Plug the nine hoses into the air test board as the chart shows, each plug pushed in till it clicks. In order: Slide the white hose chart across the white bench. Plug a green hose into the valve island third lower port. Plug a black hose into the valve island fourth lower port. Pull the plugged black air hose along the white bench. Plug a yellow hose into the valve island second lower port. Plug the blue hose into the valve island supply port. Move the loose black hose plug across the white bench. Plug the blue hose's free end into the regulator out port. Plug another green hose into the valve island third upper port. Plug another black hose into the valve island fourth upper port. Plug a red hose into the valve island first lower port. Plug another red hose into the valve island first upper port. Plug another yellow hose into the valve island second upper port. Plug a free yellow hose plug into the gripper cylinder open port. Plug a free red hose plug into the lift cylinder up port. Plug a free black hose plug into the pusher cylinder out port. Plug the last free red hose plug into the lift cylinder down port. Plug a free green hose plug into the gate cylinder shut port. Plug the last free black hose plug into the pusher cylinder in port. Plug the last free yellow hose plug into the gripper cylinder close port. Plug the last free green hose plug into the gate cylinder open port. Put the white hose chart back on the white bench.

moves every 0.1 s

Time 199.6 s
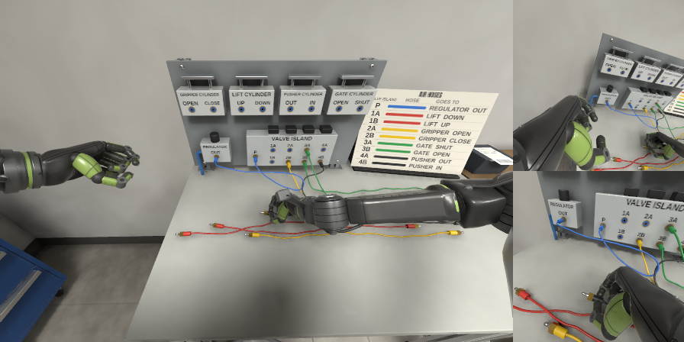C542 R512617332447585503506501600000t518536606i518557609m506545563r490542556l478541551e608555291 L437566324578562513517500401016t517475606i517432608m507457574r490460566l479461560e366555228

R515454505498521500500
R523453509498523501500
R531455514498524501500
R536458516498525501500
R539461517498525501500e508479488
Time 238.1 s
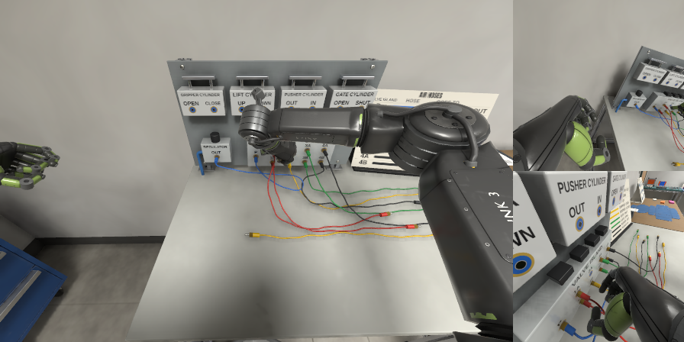C542 R517587366478584550597514520015t517525607i517568608m507543574r490541565l478539560e571536307 L393566323578561514518500402016t517475606i517432608m507457574r490460566l479461560e368555218

R494502451500473500500r500499501
R490514450499471499500
R487521450499471499500
R486525450500471499500
R486526449500471499500
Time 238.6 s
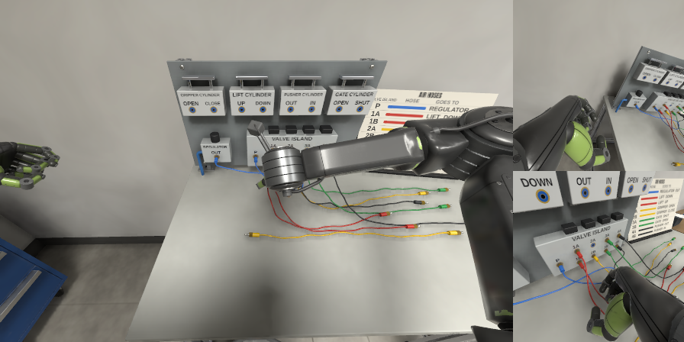C542 R510594339456584533574512567015t517525607i517568608m507543574r490540566l478539560e586538303 L393566323578561514518500402016t517475606i517432608m507457574r490460566l479461560e368555219

R486526451499472500500
R487526455499472500500
R490528465500471499500
R494530476500471499500e517516494
R498528487500474500500e519513492
